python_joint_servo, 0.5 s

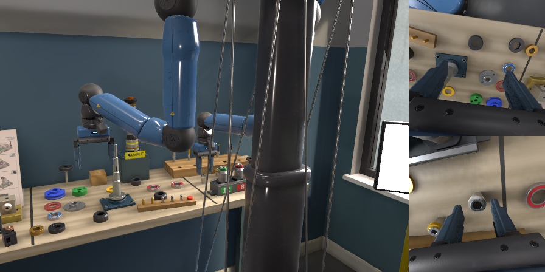R joints -24 7 81 0 -89 21, 442 -53 63, -1 0 -100, -6 100 0, 47. L joints 45 -7 122 0 -115 -45, 290 424 203, 0 0 -100, 0 100 0, 94. Torso joints 845. Base. Camera -784 538 548, 88 -42 -24, -43 -90 2
right.servo_j([-0.423, 0.124, 1.416, -0.001, -1.545, 0.367])
right.gripper.move(0.047)
left.servo_j([0.781, -0.124, 2.137, 0.000, -2.009, -0.781])
left.gripper.move(0.094)
torso.move(0.845)
base.move(0.000, 0.000, 0.000)

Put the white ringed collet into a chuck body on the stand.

right.servo_j([-0.426, 0.123, 1.365, 0.000, -1.489, 0.371])
